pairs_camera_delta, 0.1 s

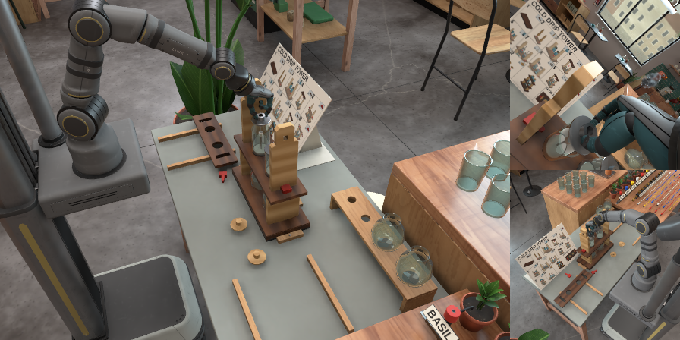R 18 -158 1237, 2 75 67, 94 -25 25, 9, tips 13 24 104, 13 54 105, 6 37 53. Base. Camera 1011, -3 -74 -67

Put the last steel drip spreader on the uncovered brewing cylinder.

position x=+0 y=+12 z=+12 rotation rx=+0.0 ry=+0.1 rz=-0.1 grip=-9 thumb thumb_x=+1 thumb_y=+10 thumb_z=-3 index index_x=+1 index_y=-10 index_z=-3 middle middle_x=+0 middle_y=+0 middle_z=+1 | base forward=+0 left=+0 turn_left=+0.0
